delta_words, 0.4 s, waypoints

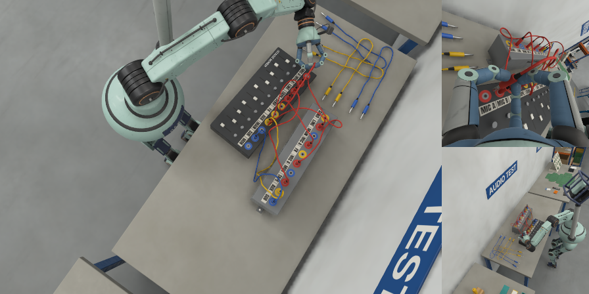R 341 1138 540, 15 26 -95, -96 -19 -21, 9, tips 0 -17 132, 8 7 130, -7 5 131. Base. Camera 2143, 0 98 21, 100 0 0

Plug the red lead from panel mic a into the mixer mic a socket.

R left 2 down 31 away 7 tipnear 1 ccw 1 tipleft 1 close 9t500515490i497488493m500490496
